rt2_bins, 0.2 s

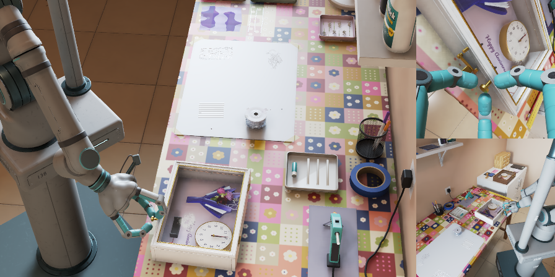R 427 124 51, 53 46 -71, 84 -41 35, 28, tips 0 -23 161, 22 12 160, -20 10 161. Camera 1428 -436 1520, -56 42 -71, 62 78 -3

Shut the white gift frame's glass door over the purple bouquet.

0 127 127 130 127 130 128 217 128 128 128 125 126 128 129 129 128
